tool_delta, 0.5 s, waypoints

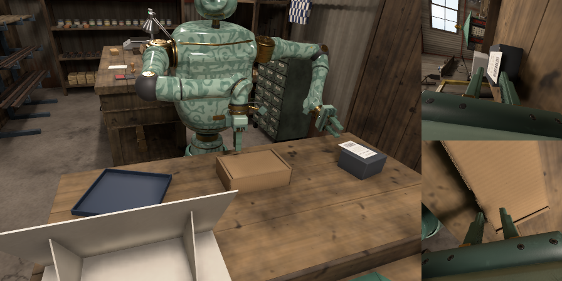R 105 470 820, 3 99 -14, 7 -14 -99, 30. L 535 480 971, 21 19 -96, -4 98 18, 30. Base. Camera 583, 1 48 88, 100 -2 0

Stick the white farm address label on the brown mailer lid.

R483524481506494570500 L491519554508511501470 B500499500
